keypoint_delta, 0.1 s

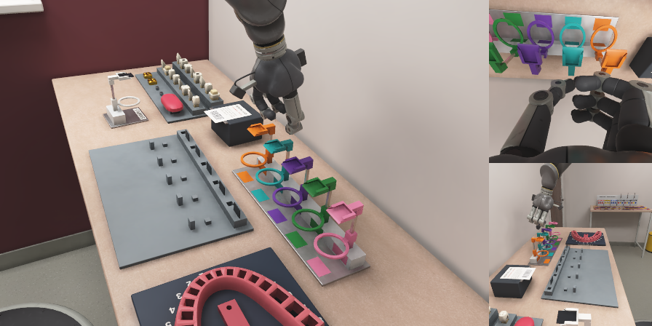R 116 417 779, 30 94 15, -44 0 90, 0, tips 0 -2 177, 30 14 132, 0 14 132, -30 14 133. Base. Camera 1463, 2 56 83, 100 -4 0

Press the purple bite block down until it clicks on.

R500500498t500502499i500500499m500500500r500500500 B500500500
